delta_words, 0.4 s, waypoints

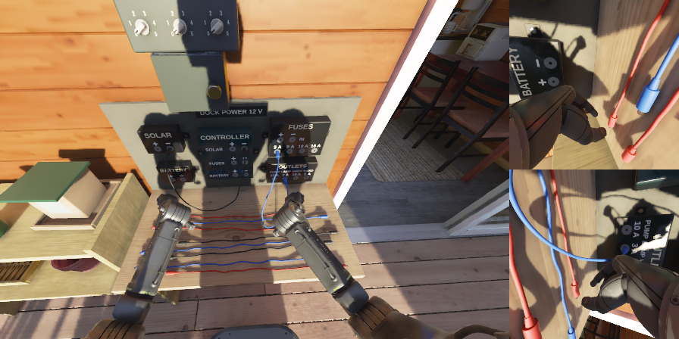R 176 614 397, 66 72 19, -28 0 96, 12, tips 13 22 105, 12 57 106, 6 37 62, -8 34 55, -18 33 50. L -345 615 383, -70 72 -1, 1 0 -100, 12, tips 13 -22 105, 12 -57 106, 6 -37 62, -8 -34 55, -18 -33 49. Base. Camera 654, 0 71 70, 100 0 0

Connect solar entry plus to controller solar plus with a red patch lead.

R right 1 down 29 away 1 cw 1 tipright 1 open 1t500500500i500500500m500500500l500500500 L left 1 down 29 open 1t500500499i500500500m500499499r500500500l500500500
